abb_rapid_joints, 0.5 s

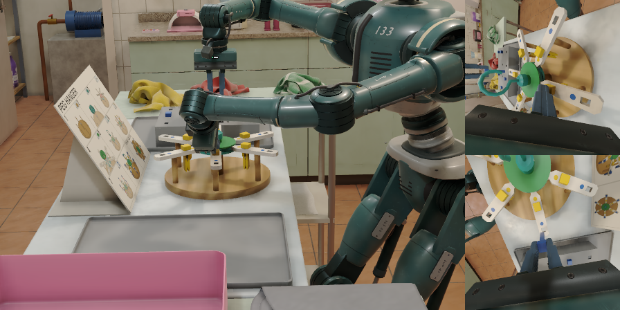R joints 109 64 -102 112 -81 92 156, 416 -294 188, 0 -2 -100, 95 -33 1, 17. L joints 78 10 -82 55 -54 79 7, 497 -69 128, -40 -65 -65, 33 56 -76, 0. Torso joints 383. Base. Camera 1038 1613 697, -31 -89 -32, -94 34 -3
T_ROB_R: MoveAbsJ [109.2,63.7,-102.4,111.9,-81.1,92.0,156.5], vmax, fine, tool0;
T_ROB_R: g_MoveTo 16.7;
T_ROB_L: MoveAbsJ [78.2,9.5,-82.0,54.5,-53.7,79.3,7.5], vmax, fine, tool0;
T_ROB_L: g_MoveTo 0.0;
Set_torso [383.4];
Set_base [0.0,0.0,0.0];

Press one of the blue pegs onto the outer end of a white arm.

T_ROB_R: MoveAbsJ [108.0,63.5,-102.8,112.2,-82.0,90.5,156.8], vmax, fine, tool0;
T_ROB_R: g_MoveTo 0.0;
T_ROB_L: g_MoveTo 0.2;
Set_base [0.0,0.2,0.0];
